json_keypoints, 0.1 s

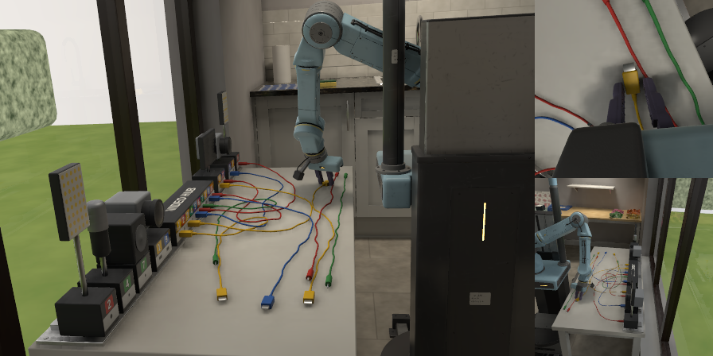R 215 380 17, 36 -15 -92, -42 -91 -1, 25. Base. Camera -1399 292 469, 95 16 -26, 14 -99 -6
{"arm": {"points": [171.9, 398.7, 127.6, 224.6, 400.5, 17.5, 205.9, 359.7, 17.0]}, "base": [0.0, 0.0, 0.000]}

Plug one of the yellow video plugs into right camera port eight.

{"arm": {"points": [171.9, 398.8, 125.4, 224.5, 400.8, 15.3, 205.9, 360.1, 14.7]}}
